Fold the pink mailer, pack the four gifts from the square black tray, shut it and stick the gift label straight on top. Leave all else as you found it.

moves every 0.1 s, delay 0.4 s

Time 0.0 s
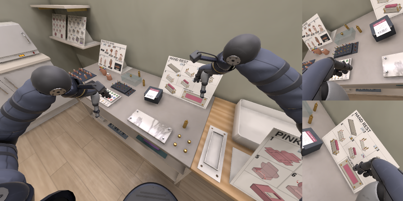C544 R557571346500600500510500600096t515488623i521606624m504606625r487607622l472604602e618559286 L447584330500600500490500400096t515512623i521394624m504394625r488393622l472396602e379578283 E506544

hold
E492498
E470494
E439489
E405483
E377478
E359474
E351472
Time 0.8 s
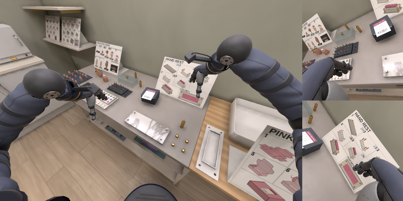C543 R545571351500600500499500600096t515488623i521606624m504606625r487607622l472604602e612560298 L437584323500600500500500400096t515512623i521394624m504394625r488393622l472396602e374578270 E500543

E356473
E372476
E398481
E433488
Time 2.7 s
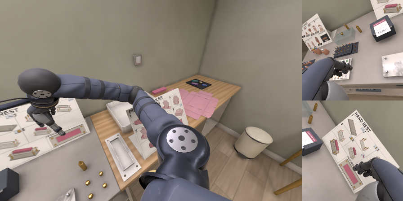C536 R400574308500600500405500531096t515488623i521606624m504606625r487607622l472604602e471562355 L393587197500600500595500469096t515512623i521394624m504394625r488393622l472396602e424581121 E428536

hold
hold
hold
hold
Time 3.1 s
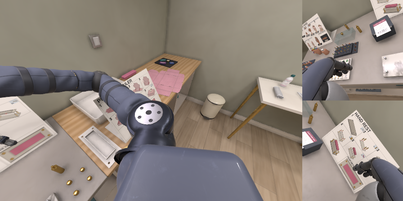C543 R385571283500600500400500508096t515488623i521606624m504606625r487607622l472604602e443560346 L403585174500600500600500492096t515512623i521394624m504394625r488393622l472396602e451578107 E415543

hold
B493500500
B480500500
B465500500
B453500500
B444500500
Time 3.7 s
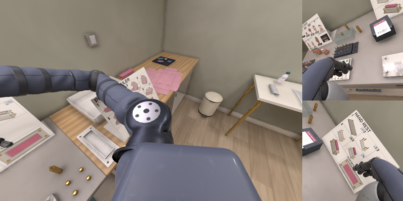C543 R385572283500600500400500507096t515488623i521606624m504606625r487607622l472604602e443560345 L404585173500600500600500493096t515512623i521394624m504394625r488393622l472396602e453578106 E414543

B441500500
B442500500
B448500500
B457500500
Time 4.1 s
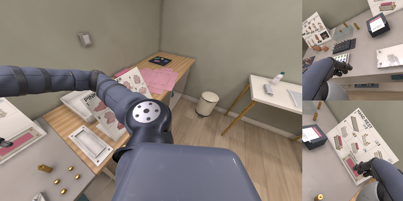C543 R384571283500600500400500507096t515488623i521606624m504606625r487607622l472604602e442560345 L403584173500600500600500493096t515512623i521394624m504394625r488393622l472396602e452578107 E414543

B471500500
B486500500
B496500498
B500500493
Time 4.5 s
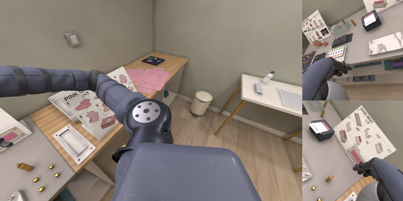C543 R384571283500600500400500507096t515488623i521606624m504606625r487607622l472604602e441560345 L403584173500600500600500493096t515512623i521394624m504394625r488393622l472396602e451578107 E414543

B499500487
B498500481
B497500475
R501499501 B496500469
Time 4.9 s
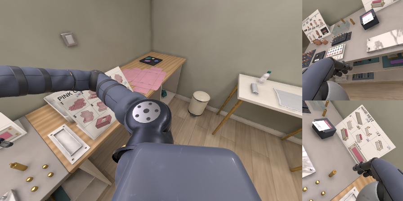C543 R384572283500600500400500507096t515488623i521606624m504606625r487607622l472604602e443560345 L404585173500600500600500493096t515512623i521394624m504394625r488393622l472396602e453578107 E414543

B495500464
L499500501 B494500459
R501500501 B494500453
B493500448
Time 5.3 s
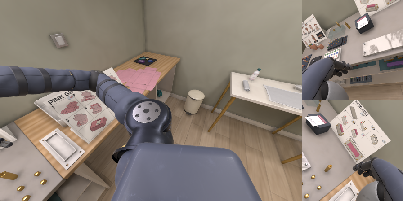C543 R384571283500600500400500507096t515488623i521606624m504606625r487607622l472604602e442560345 L403584173500600500600500493096t515512623i521394624m504394625r488393622l472396602e452578107 E414543

B492500444
L500500501 B492500440
B492501435
B491501432
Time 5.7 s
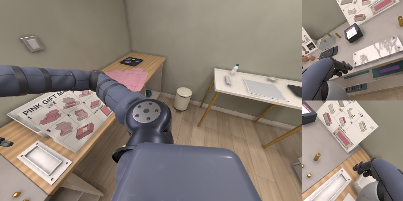C543 R384571283500600500400500507096t515488623i521606624m504606625r487607622l472604602e443560345 L403584173500600500600500493096t515512623i521394624m504394625r488393622l472396602e452579107 E414543

R501500501 B490501429
B489501426
B489501422
B489501420
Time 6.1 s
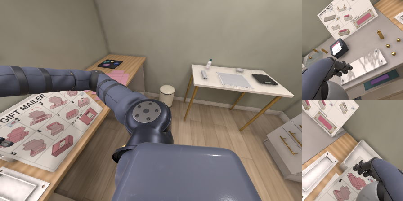C543 R384571283500600500400500507096t515488623i521606624m504606625r487607622l472604602e443560345 L403584173500600500600500493096t515512623i521394624m504394625r488393622l472396602e452579107 E414543

B489501418
B489501416
B489501414
B488501413
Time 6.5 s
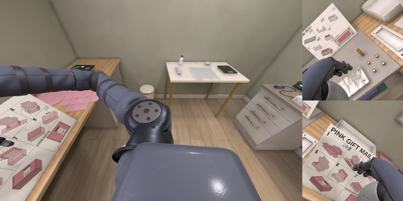C543 R385571283500600500400500507096t515488623i521606624m504606625r487607622l472604602e443560346 L403584173500600500600500493096t515512623i521394624m504394625r488393622l472396602e451579107 E414543

B488501413
R501499500 B488501413
L500500500 B488501413
B488501414
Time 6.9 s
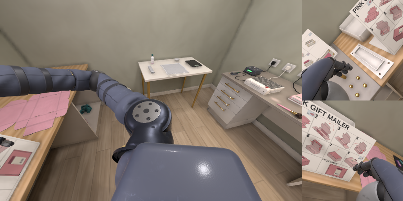C543 R385572283500600500400500507096t515488623i521606624m504606625r487607622l472604602e443560345 L403584173500600500600500493096t515512623i521394624m504394625r488393622l472396602e452579107 E414543

B489501415
B489501417
R500500500 B489501419
B489501421
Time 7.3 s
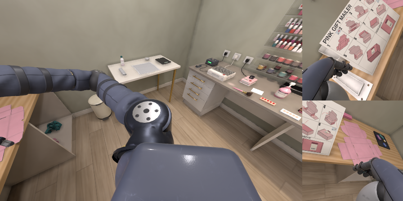C543 R385571283500600500400500507096t515488623i521606624m504606625r487607622l472604602e443560346 L403585173500600500600500493096t515512623i521394624m504394625r488393622l472396602e451579107 E414543

B490501423
B490501426
B490501430
B491501434
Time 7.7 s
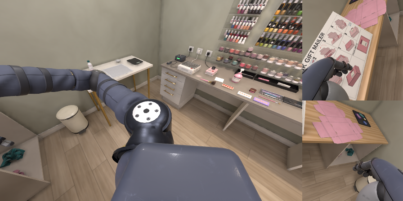C543 R385571283500600500400500507096t515488623i521606624m504606625r487607622l472604602e443560346 L403584173500600500600500493096t515512623i521394624m504394625r488393622l472396602e451579107 E414543

B492501438
R500500499 L501500499 B492501442
B493501446
B494501451
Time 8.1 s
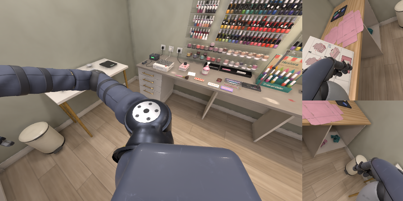C543 R385571283500600500400500507096t515488623i521606624m504606625r487607622l472604602e440560344 L403584173500600500600500493096t515512623i521394624m504394625r488393622l472396602e454579105 E414543

B494501456
B494501461
R500499499 B495501466
B497501472
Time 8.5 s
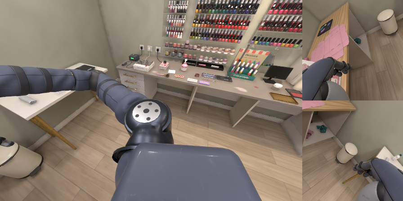C543 R385571283500600500400500507096t515488623i521606624m504606625r487607622l472604602e443560345 L403584173500600500600500493096t515512623i521394624m504394625r488393622l472396602e451579107 E414543

L500500499 B498501478
R499501499 B498501483
R499500498 L500500499 B498501489
B499501495
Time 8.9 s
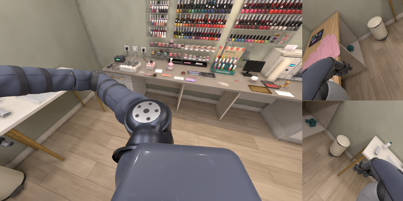C543 R384571283500600500400500507096t515488623i521606624m504606625r487607622l472604602e442560345 L403584173500600500600500493096t515512623i521394624m504394625r488393622l472396602e451579107 E414543

B503501499
B509501500
B516501499
B523500497
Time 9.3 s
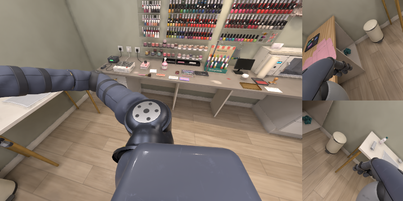C543 R384571283500600500400500507096t515488623i521606624m504606625r487607622l472604602e442560345 L403584173500600500600500493096t515512623i521394624m504394625r488393622l472396602e452578106 E414543

B530500494
R499501501 B537500494
B543500495
B549500495
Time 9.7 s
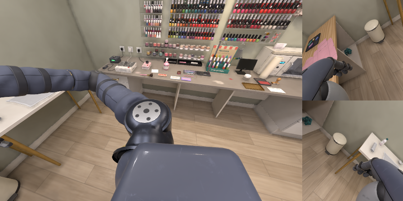C543 R384571283500600500400500507096t515488623i521606624m504606625r487607622l472604602e442560345 L403584173500600500600500493096t515512623i521394624m504394625r488393622l472396602e451578107 E414543

B554499494
B559499494
B563499496
B566499498
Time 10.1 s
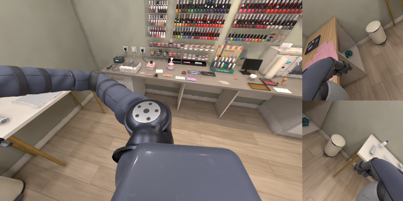C543 R384571283500600500400500507096t515488623i521606624m504606625r487607622l472604602e442560345 L403584173500600500600500493096t515512623i521394624m504394625r488393622l472396602e451578107 E414543

B569499498
B572499499
B573499499
B573499500
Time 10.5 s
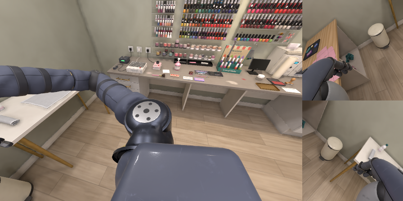C543 R384571283500600500400500507096t515488623i521606624m504606625r487607622l472604602e442560345 L403584173500600500600500493096t515512623i521394624m504394625r488393622l472396602e452578106 E414543

B573499500
B572499501
B571500502
B568500502
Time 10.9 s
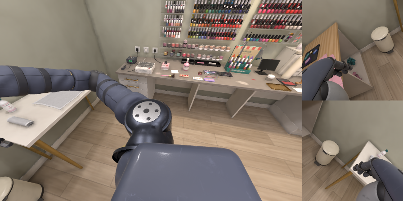C543 R384571283500600500400500507096t515488623i521606624m504606625r487607622l472604602e443560345 L403584173500600500600500493096t515512623i521394624m504394625r488393622l472396602e452578106 E414543

B565500501
B562500500
B557500500
B552500500
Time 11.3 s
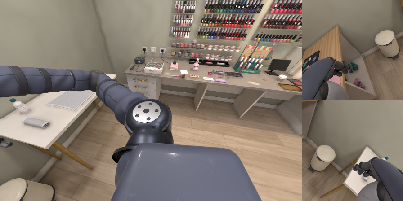C543 R384571283500600500400500507096t515488623i521606624m504606625r487607622l472604602e443560345 L403584173500600500600500493096t515512623i521394624m504394625r488393622l472396602e452578107 E414543

B547500500
B541500500
B534500500
B527500500
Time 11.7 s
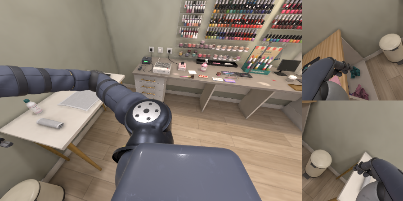C543 R384572283500600500400500507096t515488623i521606624m504606625r487607622l472604602e443560345 L404585173500600500600500493096t515512623i521394624m504394625r488393622l472396602e452578106 E414543

B521500500
B514500500
hold
hold
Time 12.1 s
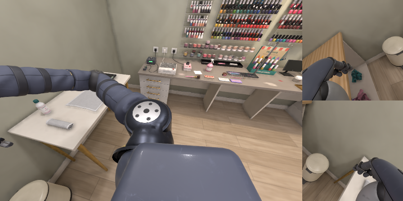C543 R385572283500600500400500507096t515488623i521606624m504606625r487607622l472604602e443560345 L404585173500600500600500493096t515512623i521394624m504394625r488393622l472396602e452578107 E414543

hold
hold
hold
hold
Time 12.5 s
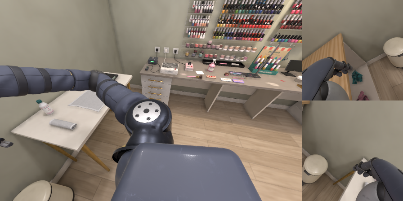C543 R384572283500600500400500507096t515488623i521606624m504606625r487607622l472604602e443560345 L403585173500600500600500493096t515512623i521394624m504394625r488393622l472396602e452578107 E414543

hold
hold
hold
hold
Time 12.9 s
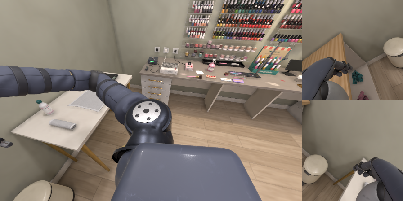C543 R384571283500600500400500507096t515488623i521606624m504606625r487607622l472604602e443560345 L403585173500600500600500493096t515512623i521394624m504394625r488393622l472396602e452578107 E414543

hold
E510501
E532502
E562504
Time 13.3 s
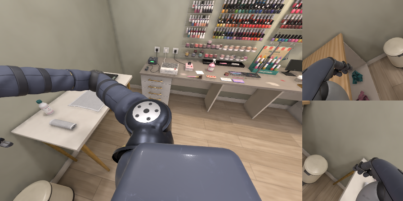C543 R384571283500600500400500507096t515488623i521606624m504606625r487607622l472604602e442560345 L403584173500600500600500493096t515512623i521394624m504394625r488393622l472396602e452578107 E414543

E594506
E622508
E643509
E656510
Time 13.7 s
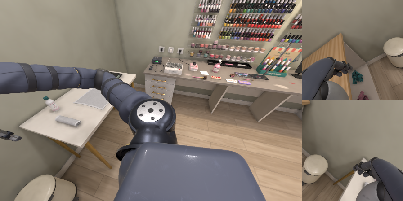C543 R388571291500600500401500514096t515488623i521606624m504606625r487607622l472604602e451560349 L400584180500600500599500486096t515512623i521394624m504394625r488393622l472396602e443578110 E418543

E660511
E655511
E641510
E619508
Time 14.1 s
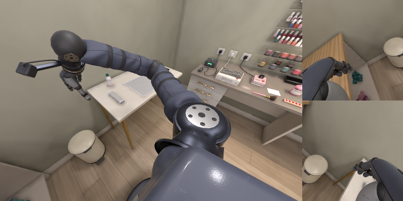C545 R443570345500600500427500568096t515488623i521606624m504606625r487607622l472604602e527559357 L389584247500600500573500432096t515512623i521394624m504394625r488393622l472396602e385578165 E453546

E589506
E555503
hold
hold
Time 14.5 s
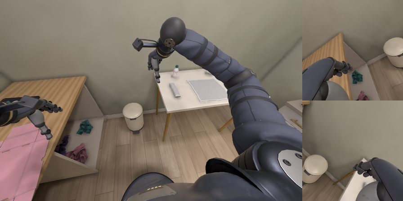C548 R521570358500600500481500598096t515488623i521606624m504606625r487607622l472604602e597558318 L421583311500600500519500402096t515512623i521394624m504394625r488393622l472396602e369577246 E489548

hold
hold
hold
hold
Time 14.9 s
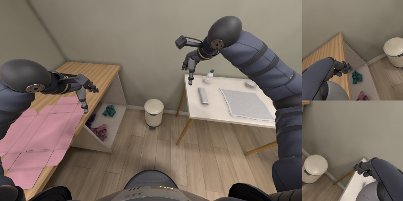C549 R544569352500600500499500600096t515488623i521606624m504606625r487607622l472604602e611558299 L437583324500600500501500400096t515512623i521394624m504394625r488393622l472396602e374577271 E500549

hold
R499500500
R497501500500500502500
R494503499499501505500
R490505498498501508500e502500498
R486506497497501511500e505500496
R483506497496502514500e505503496
R480507495494503517500e503505497
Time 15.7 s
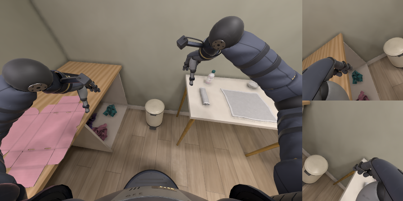C549 R544570352498600500500500600096t515488623i521606624m504606625r487607622l472604602e612559299 L437583325500600500500500400096t515512623i521394624m504394625r488393622l472396602e375577272 E500549

R476507494493504520500e504504496
R473506492491505524500e504505495
R472504490488507526500e507506493
R471500490486508529500e506506493
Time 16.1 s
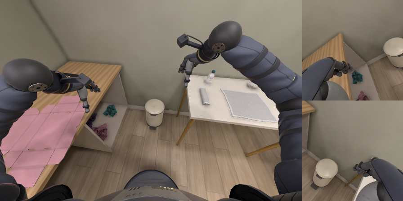C549 R537572351480598495502505600096t515488623i521606624m504606625r487607622l472604602e613559298 L437582325500600500500500400096t515512623i521394624m504394625r488393622l472396602e375577272 E500549

R470497489483510531500e506506493
R471494489479512533500e507507492
R473489490476513535500e506507492
R476483492472514537500e507507491
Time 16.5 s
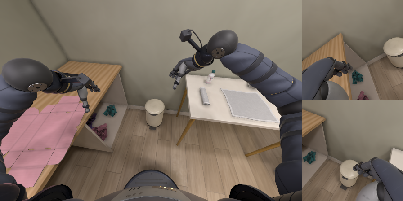C549 R524574346447583484506522597096t515488623i521606624m504606625r487607622l472604602e615562295 L437583325500600500500500400096t515512623i521394624m504394625r488393622l472396602e374577271 E500549

R480478494468515539500e508506490
R485474498465516540500e506506491
R490470503461516541500e505506492
R496467508458515542500e504506493
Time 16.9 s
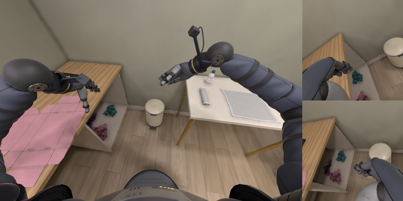C549 R510569342411540477503555584096t515488623i521606624m504606625r487607622l472604602e618564292 L437583325500600500500500400096t515512623i521394624m504394625r488393622l472396602e375577271 E500549

R502466513456514543500e505506493
R509466517455513544500e504505494
R514469521453512545500e502505496
R519474524452510545500
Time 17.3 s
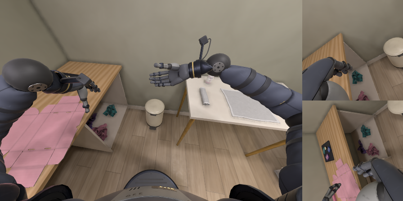C549 R504554343404474497475586546096t515488623i521606624m504606625r487607622l472604602e620567288 L437583325500600500500500400096t515512623i521394624m504394625r488393622l472396602e375577272 E500549

R522481525451509546500
R524491526451509546500
R525502525452509544500
R525512523453510542500
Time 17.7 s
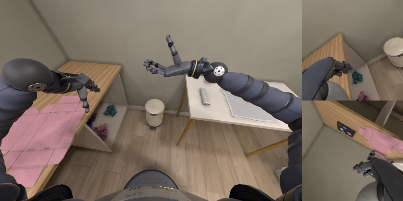C549 R510539353440435547426567499096t515488623i521606624m504606625r487607622l472604602e621568287 L437583325500600500500500400096t515512623i521394624m504394625r488393622l472396602e374577272 E500549

R525522518454511541500
R524529512456513539500
R523534505458514535500e499506500
R522537499460515532500e499504500
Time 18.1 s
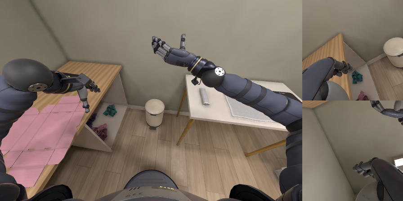C549 R522538366487464592401498486096t515488623i521606624m504606625r487607622l472604602e621570287 L437583325500600500500500400096t515512623i521394624m504394625r488393622l472396602e375577272 E500549

R521537492463516529500e499505499
R518537486465516526500
R517536481468516523500
R516533478470517519500
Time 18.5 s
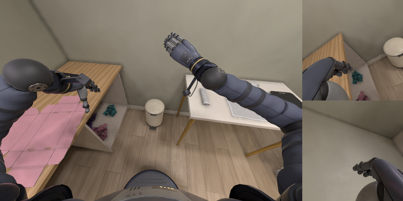C549 R533553370509528596418447523096t515488623i521606624m504606625r487607622l472604602e620573287 L437583325500600500500500400096t515512623i521394624m504394625r488393622l472396602e375577272 E500549

R515530475472516516500e499506498
R513526473474515513500e499507498
R512523471476514510500e499506499
R511520472479513508500e499505499
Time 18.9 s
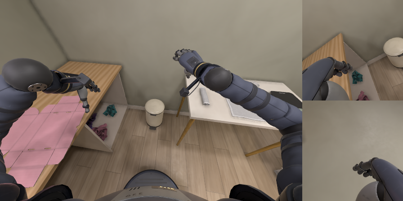C549 R541571363509574567451445568096t515488623i521606624m504606625r487607622l472604602e620575285 L437582325500600500500500400096t515512623i521394624m504394625r488393622l472396602e375577272 E500549

R510517473481512506500e499504499
R509513475484510504500e499503499
R508511478486509503500e499503499
R507509481488508502500e499502500
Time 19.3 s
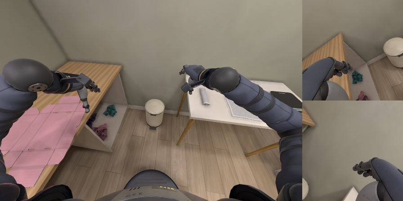C549 R547583349504594533477469592096t515488623i521606624m504606625r487607622l472604602e620578284 L437582325500600500500500400096t515512623i521394624m504394625r488393622l472396602e375577272 E500549

R506507484490506501500e499502500
R505504487493504500500
R503503491495503500500
R502502495497502500500
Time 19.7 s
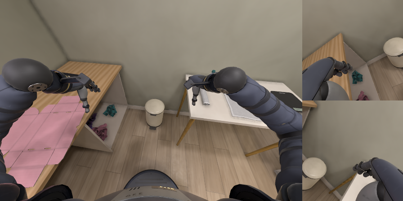C549 R551589338500599510493490599096t515488623i521606624m504606625r487607622l472604602e620580283 L437583325500600500500500400096t515512623i521394624m504394625r488393622l472396602e375577272 E500549

hold
hold
hold
R500507500 L508510504e501498503
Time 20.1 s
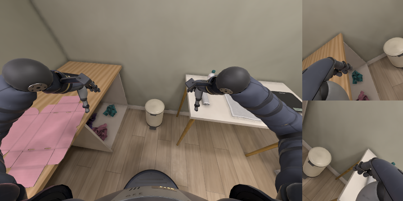C549 R552591333500600501500499600096t515488623i521606624m504606625r487607622l472604602e620580283 L437583325500600500500500400096t515512623i521394624m504394625r488393622l472396602e375577272 E500549

R500515500 L516520509e504502507
R500518500 L521526513
R500515500 L523528514
R500509500 L521527512
